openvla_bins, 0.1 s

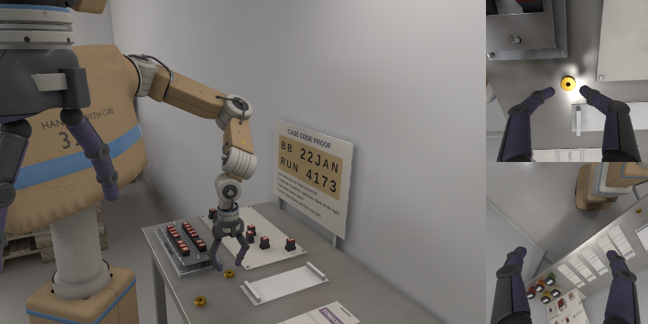R -165 51 334, 0 95 30, 28 -29 92, 126, tips 0 -74 146, 0 74 147. L -41 290 1044, 0 95 30, 90 -13 42, 39, tips 0 29 146, 0 -27 146. Base. Camera 630, 0 -95 -30

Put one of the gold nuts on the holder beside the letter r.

128 128 128 128 128 128 255 128 128 128 128 128 128 129 132 129 128 128 128 81 128 128 128 128 128 128 128 128 128
